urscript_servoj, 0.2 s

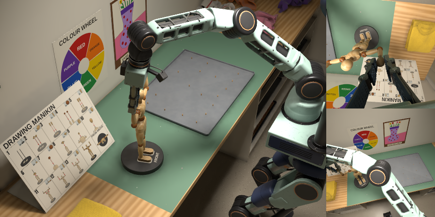R joints -25 47 54 51 -44 91 43, 484 442 378, 15 0 -99, -34 94 -6, 20. Torso joints 331. Base. Camera -173 1364 1339, 38 -65 -65, -86 -51 0
servoj([-0.4288, 0.8218, 0.9413, 0.8953, -0.7752, 1.5946, 0.7571])
rq_move(217)
set_torso([0.331])
set_base([0.000, 0.000, 0.0000])

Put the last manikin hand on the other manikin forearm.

servoj([-0.4213, 0.8214, 0.9402, 0.9125, -0.7733, 1.5806, 0.7610])
rq_move(255)
set_base([0.000, 0.000, -0.0001])
